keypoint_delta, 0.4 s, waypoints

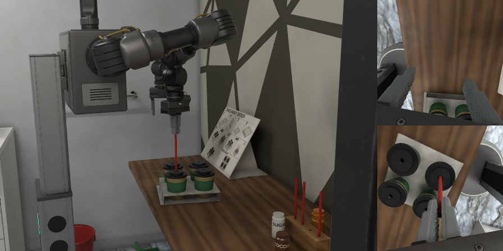R -54 337 1580, 0 100 -1, -70 0 -72, 6. L -130 330 1965, 0 100 0, 100 0 1, 70. Base. Camera 614, 0 20 98, 100 1 0

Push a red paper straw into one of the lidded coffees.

R500548500495500496504500505 L500500500500500500500500500 B500500500
